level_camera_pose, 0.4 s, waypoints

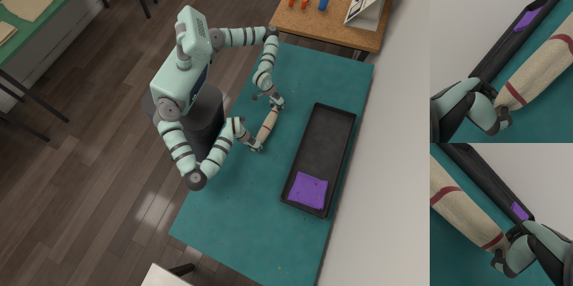R 88 1075 447, 4 100 -2, 86 -5 -51, 0, tips 15 30 90, 16 43 92, 6 37 53. L 217 1074 670, 4 100 -2, -86 5 50, 0, tips 15 -28 90, 16 -44 91, 5 -38 53. Base. Camera 1117, -9 91 41, 99 10 0
R522769362504600498586495449000t500500500i500500500m500500500 L554768417504600498414505550000t500500500i500500500m500500500 B500500500

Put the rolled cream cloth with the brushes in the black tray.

R533760359509599495587490452000t501511495i502489493 L564761415509599495413510548000t501488494i502511493
